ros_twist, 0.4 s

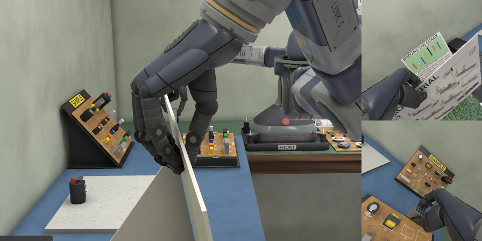R 584 -483 151, 6 1 -100, 97 25 6, 13, tips 15 31 124, 23 60 125, 7 60 125, -10 43 56, -22 42 51. L 170 715 377, -3 -10 -99, -97 -24 5, 0, tips 15 -39 124, 21 -52 125, 5 -50 124, -12 -48 122, -28 -50 109. Base. Camera 7 1209 531, 30 -93 -22, -95 -30 -3

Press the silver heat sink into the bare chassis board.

right_twist: {linear: {x: -0.028, y: -0.076, z: -0.123}, angular: {x: 0.00, y: 0.00, z: 0.00}}
right_gripper: {position: 0.000}
right_thumb: {thumb_x: 0.000, thumb_y: 0.000, thumb_z: 0.000}
right_index: {index_x: 0.000, index_y: 0.000, index_z: 0.000}
right_middle: {middle_x: 0.000, middle_y: 0.000, middle_z: 0.000}
right_ring: {ring_x: 0.000, ring_y: 0.000, ring_z: 0.000}
right_little: {little_x: 0.000, little_y: 0.000, little_z: 0.000}
left_twist: {linear: {x: 0.000, y: 0.000, z: 0.000}, angular: {x: 0.00, y: 0.00, z: 0.00}}
left_gripper: {position: 0.000}
left_thumb: {thumb_x: 0.000, thumb_y: 0.000, thumb_z: 0.000}
left_index: {index_x: 0.000, index_y: 0.000, index_z: 0.000}
left_middle: {middle_x: -0.001, middle_y: 0.004, middle_z: -0.004}
left_ring: {ring_x: 0.000, ring_y: 0.000, ring_z: 0.000}
left_little: {little_x: 0.000, little_y: 0.000, little_z: 0.000}
cmd_vel: {linear: {x: 0.000, y: 0.000}, angular: {z: 0.000}}
